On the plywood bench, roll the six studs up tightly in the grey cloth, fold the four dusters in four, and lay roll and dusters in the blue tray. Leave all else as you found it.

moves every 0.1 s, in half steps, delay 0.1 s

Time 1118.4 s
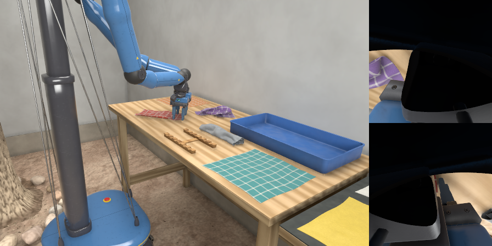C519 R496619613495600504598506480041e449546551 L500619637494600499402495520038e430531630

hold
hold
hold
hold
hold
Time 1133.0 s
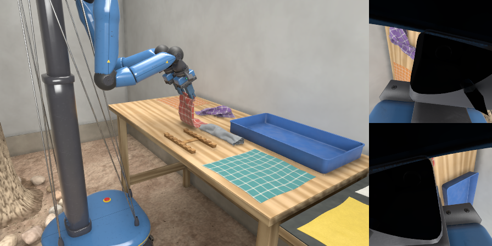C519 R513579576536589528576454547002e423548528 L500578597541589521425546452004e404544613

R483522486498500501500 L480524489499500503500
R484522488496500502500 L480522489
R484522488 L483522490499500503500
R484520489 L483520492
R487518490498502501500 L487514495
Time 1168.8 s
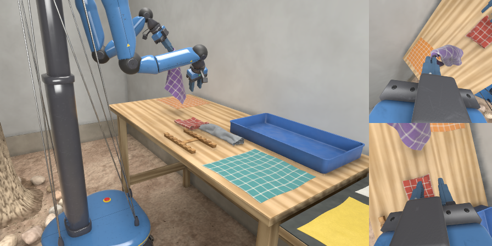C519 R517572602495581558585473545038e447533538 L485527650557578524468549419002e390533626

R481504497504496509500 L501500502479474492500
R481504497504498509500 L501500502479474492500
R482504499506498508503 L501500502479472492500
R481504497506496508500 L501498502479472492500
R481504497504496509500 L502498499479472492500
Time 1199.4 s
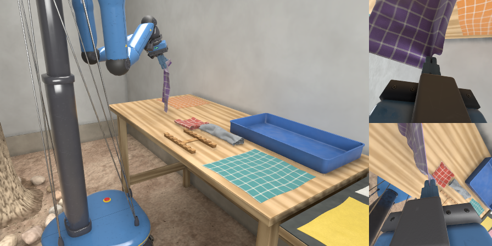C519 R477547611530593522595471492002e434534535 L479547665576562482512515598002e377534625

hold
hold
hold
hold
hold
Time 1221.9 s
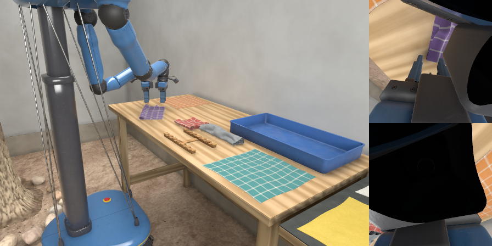C519 R469610674499600501507499600040e450549596 L444610677504600500504500400038e382577629

R494500507500496500500 L500502500501510502500
R497502503
hold
hold
R500498500
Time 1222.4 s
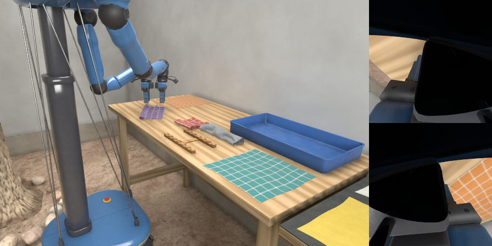C519 R469610676498600501504499600040e450548598 L444611677503600500497500400038e383577629

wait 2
R500504500498500501500 L499504498
R497510499497500499500 L499510498498500501500
R497514499496500500500 L499514498496500500500
R497516499496500500500 L499516498496500500500
R500518500496500500500 L499516498494500501500
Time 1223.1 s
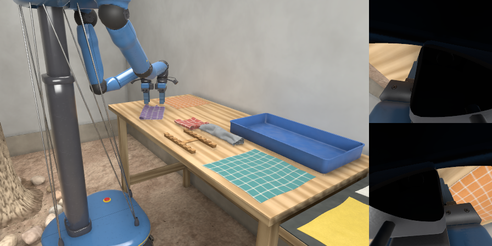C519 R468612676498600499504501600040e450546599 L444612677503600499497499400038e382577629

R497520499496500500500 L499516498
R498514501 L500514500497500499500
R499512498498500501500 L500514500
R499510498 L500510500498500501500
R500508500 L499510498
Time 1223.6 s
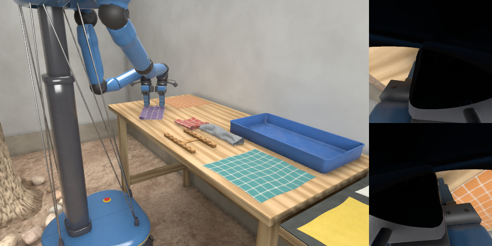C519 R468617676498600495504505600040e451543602 L444617677503600495497495400038e382577629

R501508502 L497512499
R501508502 L498512501
L500506500
R500502500
hold
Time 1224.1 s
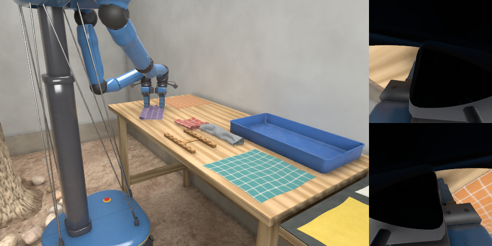C519 R468619676498600495504505600040e451542603 L443619676502600494497495400038e382577629

R500502500
hold
hold
R499502498500500500495 L500502500500502500497
R501502497 L499502498
R500502496498500501490 L500502496497500499492
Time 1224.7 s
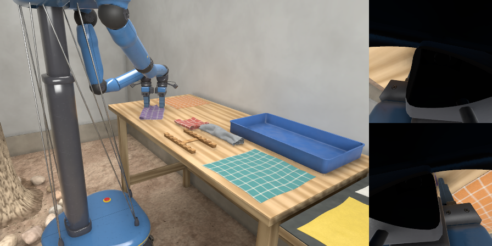C519 R468619676498600495504505600040e451542603 L443619676502600495497495400038e382577629

R499502494 L499502494
R499502494497500499493 L499502494497500499490
R501502493 L500502491496500502490
R499502494498500501496 L500502491496500502497
R499502494 L501502493
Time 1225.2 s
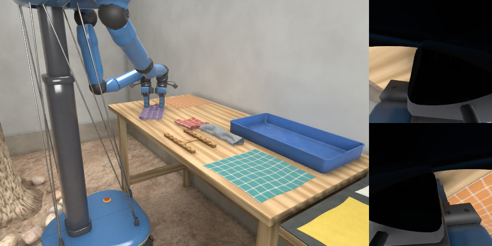C519 R468619675499600494504506600023e451542603 L443619675502600494497494400021e382577629

R499502494498500501496 L499502494497500499492
R501502493 L500502491
R501502493500500500497 L500502491
L499502494498500501497
R500502496498500501494 L500502496498500501493
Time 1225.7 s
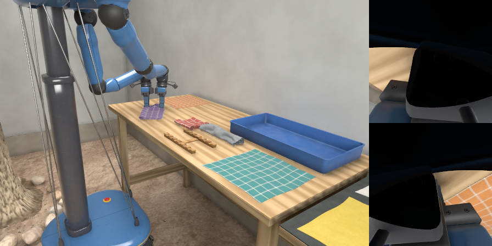C519 R468619673498600493504507600012e451544601 L444619674503600492496492400013e381577629

R499502494498500501494 L500502496500500500494
R501502493 L499504494
hold
R501502497 L498504496
hold
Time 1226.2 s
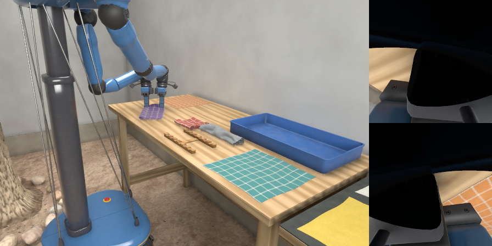C519 R468619672498600492504508600004e450545600 L444619672503600492496492400004e381577628

hold
R499498498502500499500 L499500498
R501494497504500498500 L498496496503500501500
R501490497506500499500 L498490496506500499500
R501486497509500500500 L498486496508500499500
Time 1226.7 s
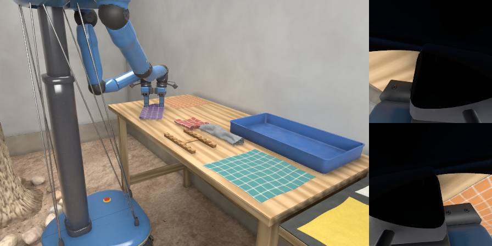C519 R468618671498600494504506600003e450547599 L444618672503600493496493400004e381577628

R500484496509500500500 L498484496509500500500
R500482496508500499500 L498482496511500500500
R501482497510500498500 L498482496511500500500
R500482496511500500500 L498482496509500500500
R500482496511500500500 L499482494509500500500
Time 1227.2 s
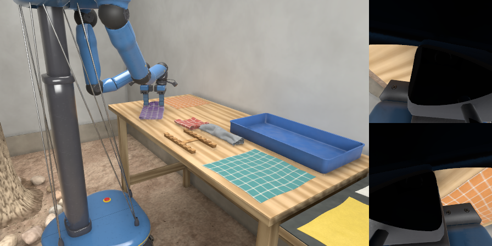C519 R468614670499600503504497600003e449554592 L443614671503600503496503400004e378577626

R500482496509500500500 L498482495511500500500
R500484496508500499500 L498482496509500500500
R501484497508500499500 L499486498507500501500
R501490497506500499500 L499490498507500501500
R501492497504500500500 L499492498
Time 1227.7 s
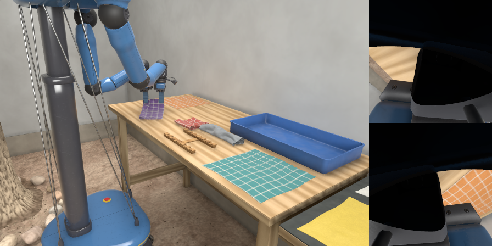C519 R467609669499599512504488599003e448559586 L443609670503599511496511401004e377577625

L499494498
R502498499
hold
hold
hold
hold
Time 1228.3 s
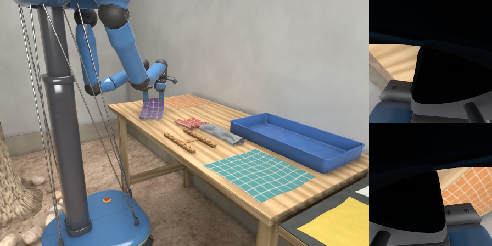C519 R468608669499599513504487599003e448560585 L443608670503599512496512401004e377577624

R503494497504504500500 L502494499504502500500
R504488494508508499500 L504488498508506499500
R507484490510510498500 L505484498511512500500
R510480487511512500500 L508480499513514499500
R511476486513514499500 L511476500514514498500
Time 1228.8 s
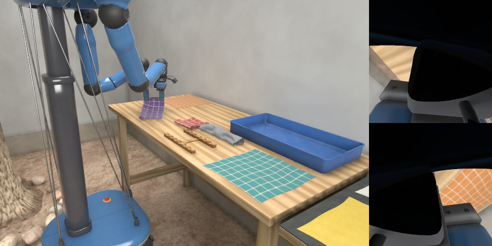C519 R469606667500598519510481598003e447562582 L444606669505598518490519402004e376577624

R512474484514518498500 L513474499514516498500
R514472483514518498500 L517472499514518498500
R516470482516518497500 L519470498515518495500
R519468483516520497500 L521466497517518495500
R518468481515522495500 L521466497517520495500
